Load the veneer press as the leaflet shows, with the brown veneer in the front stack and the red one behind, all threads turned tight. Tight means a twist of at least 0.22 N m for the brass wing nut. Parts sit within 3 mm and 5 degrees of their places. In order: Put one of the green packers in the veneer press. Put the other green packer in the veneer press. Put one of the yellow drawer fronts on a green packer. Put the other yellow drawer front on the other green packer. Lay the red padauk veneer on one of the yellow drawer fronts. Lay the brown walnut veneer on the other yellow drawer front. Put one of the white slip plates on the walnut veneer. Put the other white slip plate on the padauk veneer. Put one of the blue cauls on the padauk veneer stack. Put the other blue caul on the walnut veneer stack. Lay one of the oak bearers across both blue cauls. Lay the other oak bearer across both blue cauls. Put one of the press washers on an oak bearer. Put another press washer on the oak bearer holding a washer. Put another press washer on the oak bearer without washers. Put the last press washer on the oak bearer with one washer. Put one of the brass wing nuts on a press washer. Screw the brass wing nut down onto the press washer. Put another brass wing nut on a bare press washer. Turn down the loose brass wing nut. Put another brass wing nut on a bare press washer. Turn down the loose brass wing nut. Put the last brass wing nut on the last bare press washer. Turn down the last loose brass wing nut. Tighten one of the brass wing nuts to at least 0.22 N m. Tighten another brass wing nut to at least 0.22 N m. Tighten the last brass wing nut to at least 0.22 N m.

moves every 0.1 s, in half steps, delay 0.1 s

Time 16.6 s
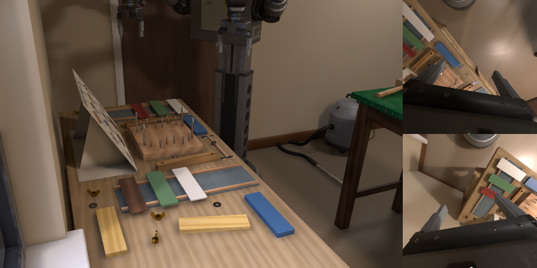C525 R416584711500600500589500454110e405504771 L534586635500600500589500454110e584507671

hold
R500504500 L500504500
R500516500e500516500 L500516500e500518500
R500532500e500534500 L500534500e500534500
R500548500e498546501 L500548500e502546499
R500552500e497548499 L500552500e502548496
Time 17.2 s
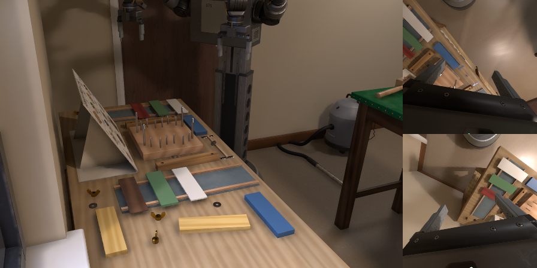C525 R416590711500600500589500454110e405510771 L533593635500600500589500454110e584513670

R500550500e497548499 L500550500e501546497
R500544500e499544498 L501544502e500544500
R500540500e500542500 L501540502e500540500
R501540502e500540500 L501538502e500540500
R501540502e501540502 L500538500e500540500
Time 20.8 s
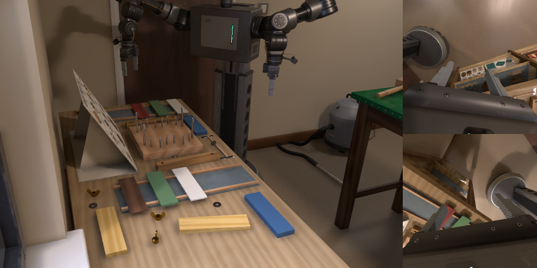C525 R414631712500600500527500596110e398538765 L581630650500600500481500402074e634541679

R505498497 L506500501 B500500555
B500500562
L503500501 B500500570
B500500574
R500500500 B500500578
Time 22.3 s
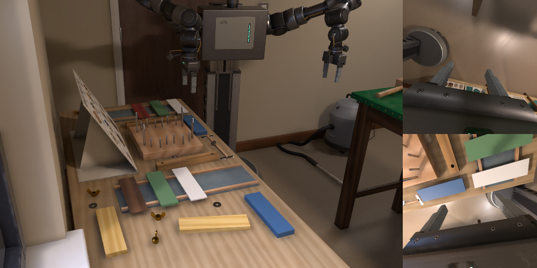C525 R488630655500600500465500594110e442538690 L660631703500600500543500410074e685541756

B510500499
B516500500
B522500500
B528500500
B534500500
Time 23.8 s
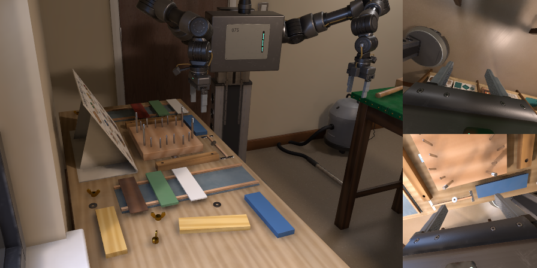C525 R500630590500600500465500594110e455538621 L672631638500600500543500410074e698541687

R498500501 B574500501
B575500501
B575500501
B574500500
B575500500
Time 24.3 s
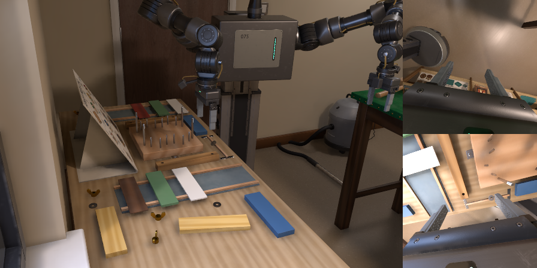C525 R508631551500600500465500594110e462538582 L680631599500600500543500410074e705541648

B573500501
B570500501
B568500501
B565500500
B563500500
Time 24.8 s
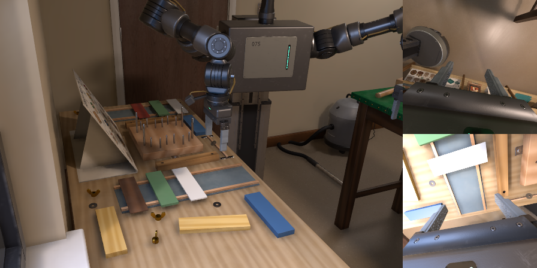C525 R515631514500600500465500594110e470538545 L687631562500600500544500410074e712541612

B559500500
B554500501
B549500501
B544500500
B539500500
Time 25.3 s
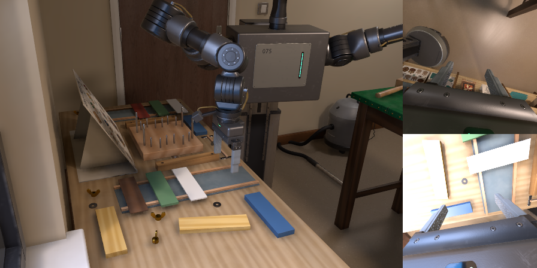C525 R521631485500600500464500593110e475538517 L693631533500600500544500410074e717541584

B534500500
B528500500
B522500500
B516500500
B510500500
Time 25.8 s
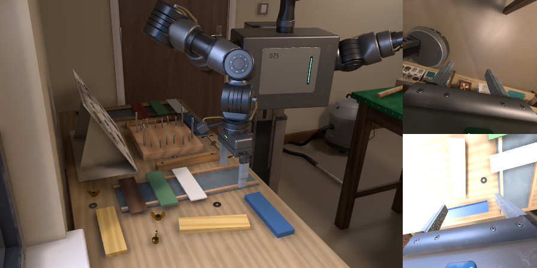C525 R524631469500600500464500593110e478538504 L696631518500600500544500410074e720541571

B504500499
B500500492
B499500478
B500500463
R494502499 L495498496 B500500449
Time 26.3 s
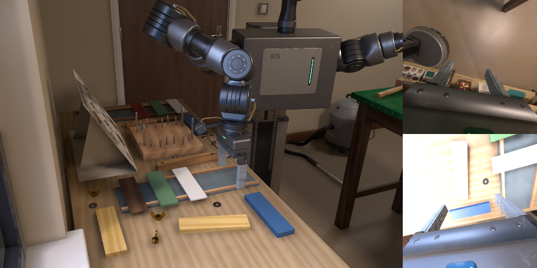C525 R518630471499600500468500595110e472538508 L692631512500600500540500408074e718541561

B500500440
R496500500 L496500498 B500500431
R498498504 B500500428
B500500426
B500500429
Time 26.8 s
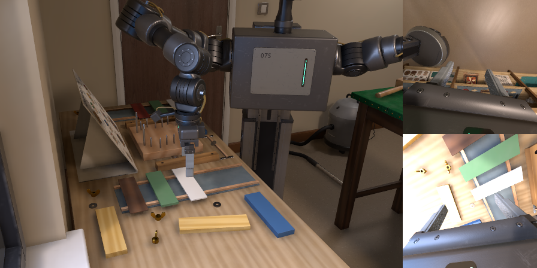C525 R486630488500600500492500600110e449538537 L665631486500600500517500401074e700541526

B500500433
B500500441
B500500452
B500500465
R503498498 L504500502 B500500479
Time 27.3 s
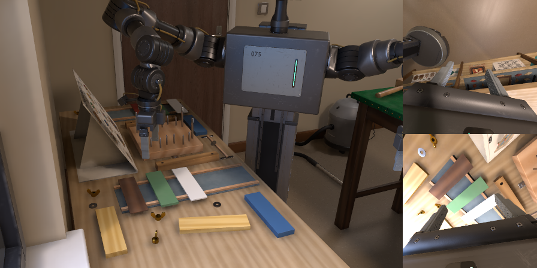C525 R461631510500600500514500599110e437538564 L635631469500600500495500400074e681541503

hold
R505500497 L506500501 B500500499
B500500499
B500500496
B500500493
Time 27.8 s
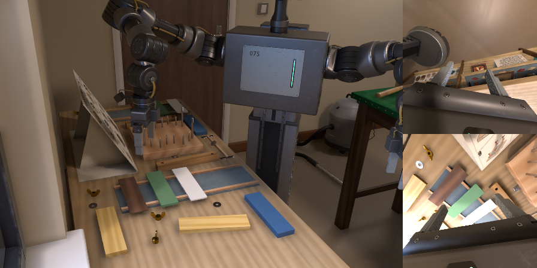C525 R459630512500600500516500599110e437538566 L632631468500600500492500400074e680541501

B500500491
B500500490
B500500489
B500500488
L500500500 B500500487
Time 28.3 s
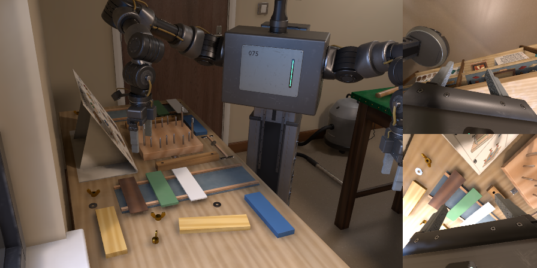C525 R456630516500600500520500598110e435538571 L627631466500600500489500401074e675541497

B500500485
B500500484
B500500484
B500500483
B500500483
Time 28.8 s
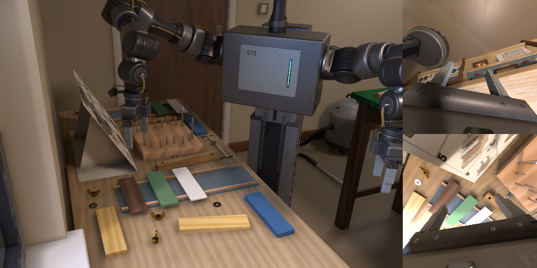C525 R450631523500600500525500597110e433538579 L619631463500600500483500401074e669541491

B500500482
B500500482
B500500482
B500500482
B500500483
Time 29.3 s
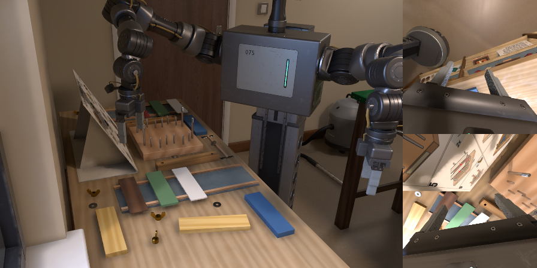C525 R445631532500600500532500595110e431538589 L609631461500600500477500403074e660541485

B500500483
B500500484
B500500485
B500500486
B500500487
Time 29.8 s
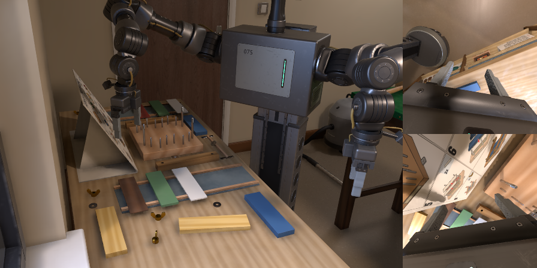C525 R440631540500600500537500593110e430538597 L600631459500600500471500404074e653541481

B500500488
B500500490
B500500491
B500500493
B500500495
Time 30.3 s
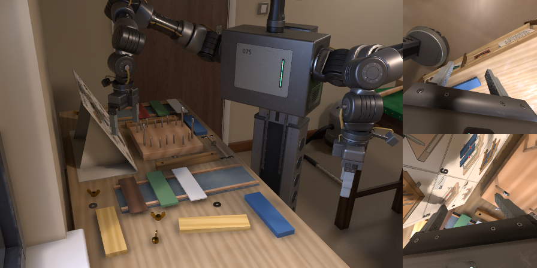C525 R438631545500600500541500591110e430538602 L594631458500600500467500406074e648541478

B500500497
B500500498
hold
hold
B500500499
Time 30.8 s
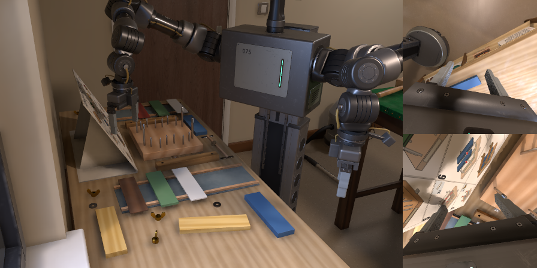C525 R437631546500600500542500591110e430538603 L592631458500600500466500406074e647541477

B500500498
B500500497
B500500497
B500500496
B500500496
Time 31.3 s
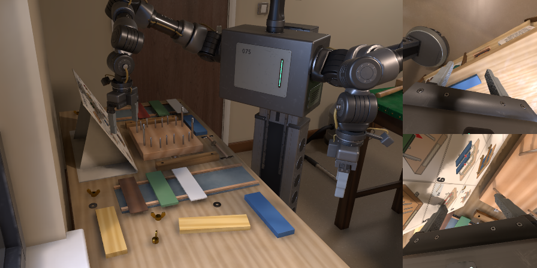C525 R436631547500600500543500590110e430538605 L591631457500600500465500406074e646541476

B500500495
B500500495
B500500494
B500500494
B500500493
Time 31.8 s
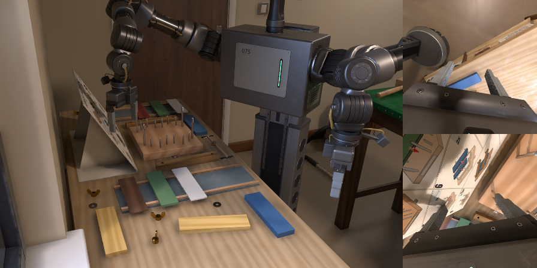C525 R435631551500600500545500589110e429538608 L587631457500600500463500407074e643541475

B500500493
B500500493
B500500492
B500500492
B500500492
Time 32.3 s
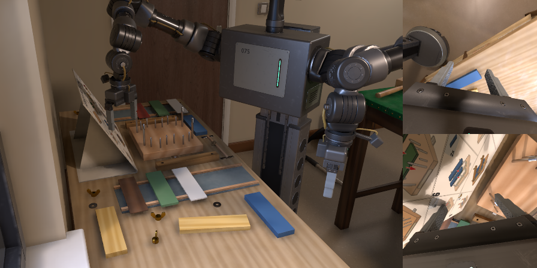C525 R434630554500600500547500588110e429538612 L584631457500600500461500408074e639541473

B500500492
B500500491
B500500491
B500500491
B500500491
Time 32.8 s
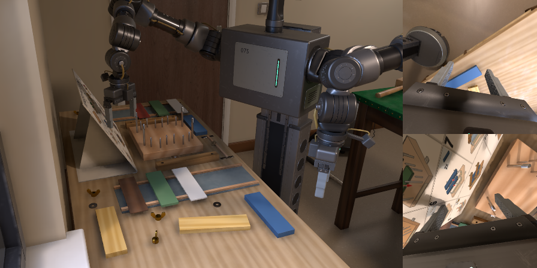C525 R432630559500600500550500587110e430538616 L579631457500600500458500409074e635541471

B500500490
B500500491
B500500491
B500500491
B500500491
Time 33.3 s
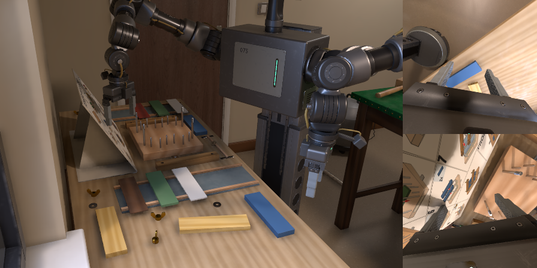C525 R430630564500600500553500585110e430538621 L573631456500600500455500411074e630541469

B500500492
B500500492
B500500492
B500500492
B500500492
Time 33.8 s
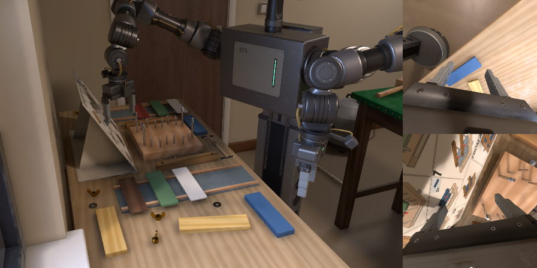C525 R429631568500600500555500583110e430538626 L569631457500600500452500412074e626541467

B500500492
B500500493
B500500494
B500500494
B500500495
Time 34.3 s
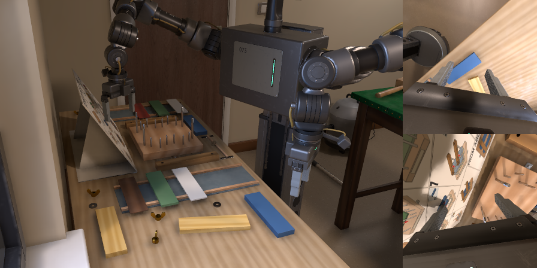C525 R428631572500600500557500582110e431538629 L565631457500600500450500413074e622541466

B500500495
B500500496
B500500496
B500500497
B500500497
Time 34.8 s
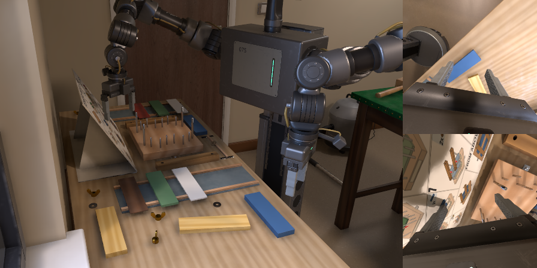C525 R427631574500600500559500581110e431538631 L562631457500600500449500414074e620541465

hold
hold
B500500499
B500500497
B500500489
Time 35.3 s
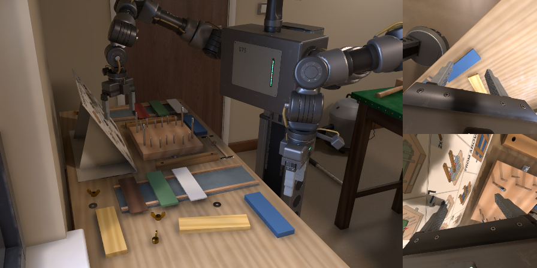C525 R427630575500600500559500581110e431538632 L561631457500600500448500415074e619541465

B500500476
R498500504 L497500502 B500500463
L495498503 B500500451
B500500442
R499500503 B500500434
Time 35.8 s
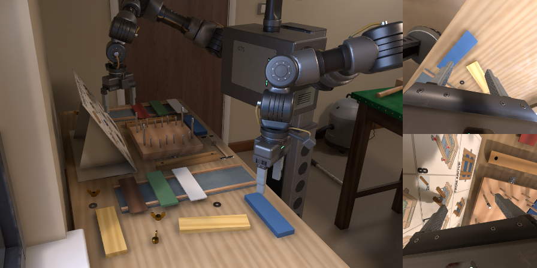C525 R423631597500600500570500571110e436538653 L539631460500600500436500423074e597541460

L498500501 B500500428
R501500502 B500500424
B500500423
B500500423
R501498502 B500500426
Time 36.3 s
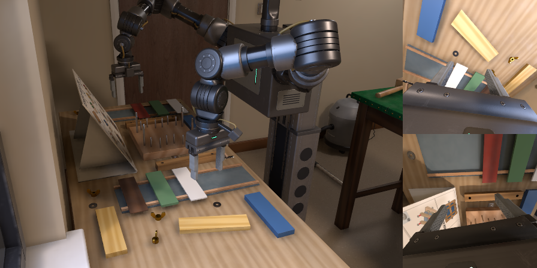C525 R426631643500600500589500546110e453538690 L495631478500600500416500446074e554541460

B500500431
R502498499 B500500438
B500500446
L502500499 B500500458
R501500497 B500500468
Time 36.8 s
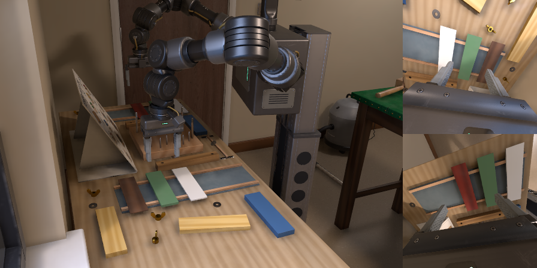C525 R435631671500600500596500529110e473538714 L471631496500600500407500463074e522541467

L502500496 B500500481
R500498496 L502500496
R500498496 L502500496
hold
hold
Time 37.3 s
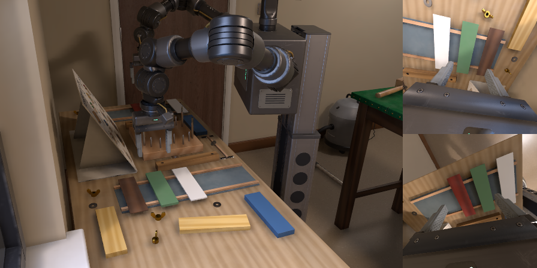C525 R437630675500600500597500526110e477538717 L468631498500600500406500466074e518541469

hold
L503510501
L507526496
L513548490500498500500e500542481
L515564486e499552479
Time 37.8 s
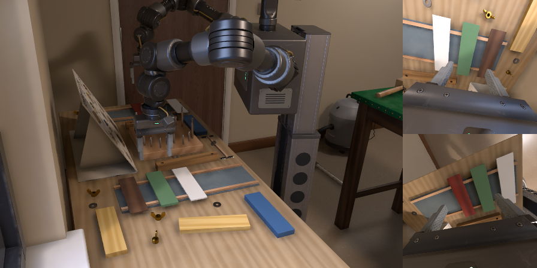C525 R437630675500600500597500526110e476538717 L469636498500600500406500466074e518545467

L516568488500498500500e499554479
L513558490500498500500e502554480
L512542493
L509528495
L503514498
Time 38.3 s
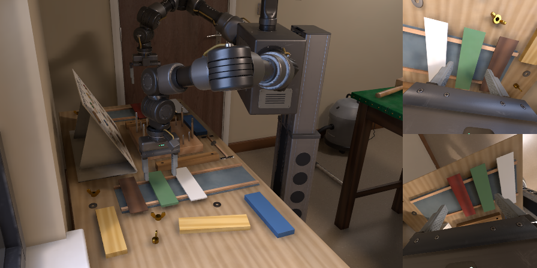C525 R437630675500600500597500526110e476538717 L472649495500600500407500464074e518556463

hold
hold
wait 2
L504512500500498500500
L506526499
L505538497500498500500
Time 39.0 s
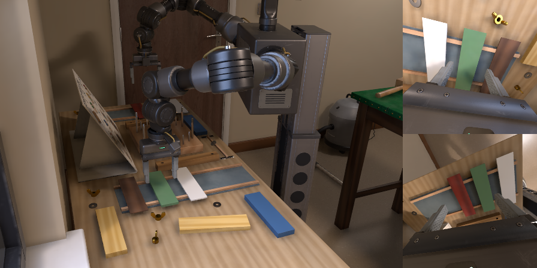C525 R437630675500600500597500526110e476538717 L473652495500600500407500464074e518558462

L505542497e497534495
L503536498e499534494
L502526499
L500512500
L501504502
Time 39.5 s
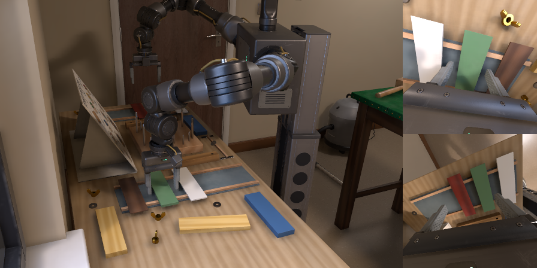C525 R437630675500600500597500526110e476538717 L474661494500600500407500463074e517564462

hold
hold
L500500500500500500460
L500500500500500500460
L500500500500500500460
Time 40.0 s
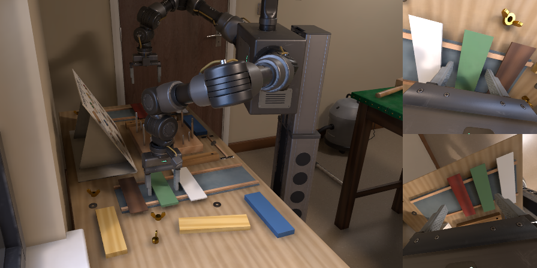C525 R437630675500600500597500526110e476538717 L474661495500600500407500463064e517564462

L500500500500500500460
L500500500500500500460
L500500500500500500490
L501496502500500500490
L501484502500500500490
L498466508
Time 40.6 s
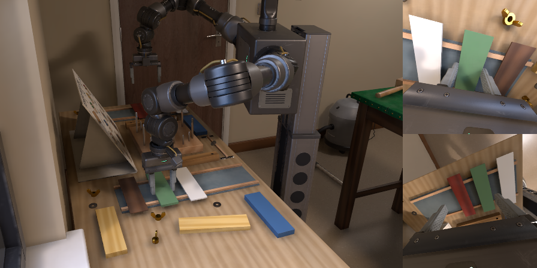C525 R437630675500600500597500526110e476538717 L474660495500600500407500463051e517564462

L494448532
L490436556
L486438579
L482446593e447454547
L482450596e441454557
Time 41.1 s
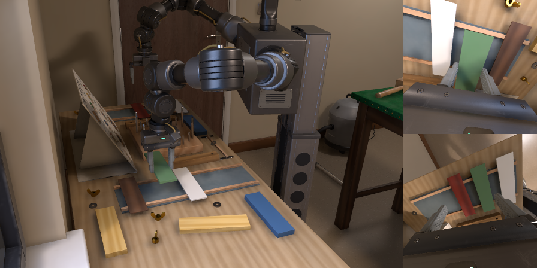C525 R437630675500600500597500526110e476538717 L471645510500600500407500463051e509555469

L482452596e444456561
L483452598e446458564
L483454598e449460569
L481464599
L480474604
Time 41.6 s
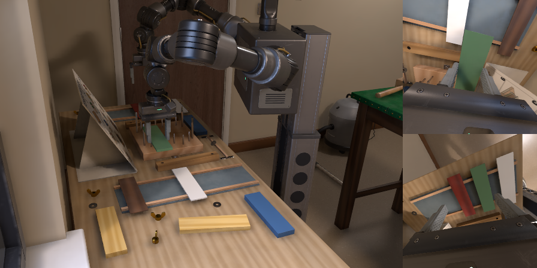C525 R437630675500600500597500526110e476538717 L465633539500600500407500463051e495544486

L479486607500502500500
L480494609
L480500609e450492594
L480500604e458494592
L482504596e466500585
